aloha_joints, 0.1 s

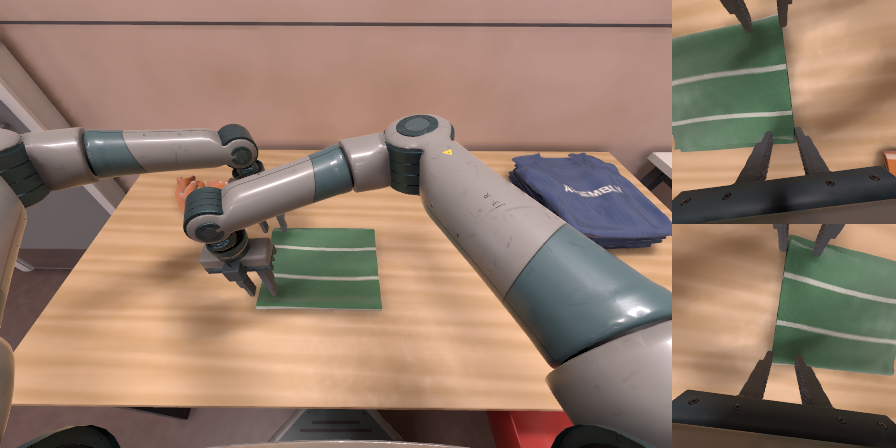R joints 84 -11 -102 95 85 -86 108, 418 170 855, 0 -12 -99, -1 -99 12, 41. L joints 85 38 -101 101 86 -71 -117, 604 169 855, 0 -12 -99, 1 99 -12, 41. Torso joints 714. Base. Head 0 50. Camera 133 3 1434, 64 0 -77, 0 -100 0
[1.490, 0.665, -1.764, 1.761, 1.509, -1.235, -2.049, 0.32, 1.468, -0.192, -1.784, 1.663, 1.480, -1.503, 1.882, 0.32, 0.714, 0.000, 0.000, 0.000, -0.001, 0.874]

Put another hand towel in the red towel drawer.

[1.487, 0.664, -1.763, 1.758, 1.510, -1.234, -2.060, 0.32, 1.465, -0.197, -1.784, 1.653, 1.481, -1.504, 1.886, 0.32, 0.714, 0.000, 0.000, 0.000, -0.001, 0.874]
